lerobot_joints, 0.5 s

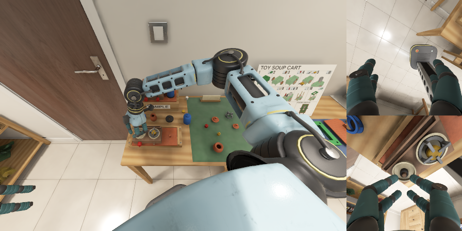R joints 93 27 -104 99 -79 64 50, 435 -7 113, -7 26 -96, -95 -30 -1, 22, tips 19 -19 131, 19 19 131, -19 13 129, -19 -14 129. L joints 141 98 -117 139 -76 110 -45, 292 331 258, 0 0 -100, 0 -100 0, 112, tips 19 66 131, 19 -66 131, -19 -66 131, -19 66 131. Torso joints 700. Base. Head -28 53. Camera 119 -34 590, 53 -29 -80, -47 -88 0
{"right_j1.pos": 93.4, "right_j2.pos": 27.2, "right_j3.pos": -104.3, "right_j4.pos": 99.0, "right_j5.pos": -79.4, "right_j6.pos": 64.0, "right_j7.pos": 50.3, "right_grip.pos": 19, "right_thumb_x.pos": 18.8, "right_thumb_y.pos": -19.3, "right_thumb_z.pos": 130.7, "right_index_x.pos": 18.6, "right_index_y.pos": 18.6, "right_index_z.pos": 130.6, "right_middle_x.pos": -18.6, "right_middle_y.pos": 13.1, "right_middle_z.pos": 129.2, "right_ring_x.pos": -18.6, "right_ring_y.pos": -13.6, "right_ring_z.pos": 129.4, "left_j1.pos": 141.1, "left_j2.pos": 98.3, "left_j3.pos": -116.8, "left_j4.pos": 139.2, "left_j5.pos": -75.6, "left_j6.pos": 110.5, "left_j7.pos": -44.7, "left_grip.pos": 100, "left_thumb_x.pos": 18.6, "left_thumb_y.pos": 66.1, "left_thumb_z.pos": 131.0, "left_index_x.pos": 18.6, "left_index_y.pos": -66.1, "left_index_z.pos": 131.0, "left_middle_x.pos": -18.6, "left_middle_y.pos": -66.1, "left_middle_z.pos": 131.0, "left_ring_x.pos": -18.6, "left_ring_y.pos": 66.1, "left_ring_z.pos": 131.0, "t1.pos": 699.5, "forward.pos": 0.0, "left.pos": 0.0, "turn_left.pos": 0.0, "pan.pos": -28.1, "tilt.pos": 52.6}

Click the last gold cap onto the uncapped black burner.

{"right_j1.pos": 98.0, "right_j2.pos": 39.4, "right_j3.pos": -100.8, "right_j4.pos": 101.7, "right_j5.pos": -75.3, "right_j6.pos": 75.7, "right_j7.pos": 22.1, "right_grip.pos": 20, "right_thumb_x.pos": 18.8, "right_thumb_y.pos": -19.6, "right_thumb_z.pos": 130.6, "right_index_x.pos": 18.6, "right_index_y.pos": 19.0, "right_index_z.pos": 130.6, "right_middle_x.pos": -18.6, "right_middle_y.pos": 19.2, "right_middle_z.pos": 130.7, "right_ring_x.pos": -18.6, "right_ring_y.pos": -18.6, "right_ring_z.pos": 130.4, "left_j1.pos": 141.1, "left_j2.pos": 98.3, "left_j3.pos": -116.8, "left_j4.pos": 139.2, "left_j5.pos": -75.6, "left_j6.pos": 110.5, "left_j7.pos": -44.8, "left_grip.pos": 100, "left_thumb_x.pos": 18.6, "left_thumb_y.pos": 66.1, "left_thumb_z.pos": 131.0, "left_index_x.pos": 18.6, "left_index_y.pos": -66.1, "left_index_z.pos": 131.0, "left_middle_x.pos": -18.6, "left_middle_y.pos": -66.1, "left_middle_z.pos": 131.0, "left_ring_x.pos": -18.6, "left_ring_y.pos": 66.1, "left_ring_z.pos": 131.0, "t1.pos": 699.5, "forward.pos": -0.1, "left.pos": 0.0, "turn_left.pos": 0.0, "pan.pos": -28.1, "tilt.pos": 52.6}
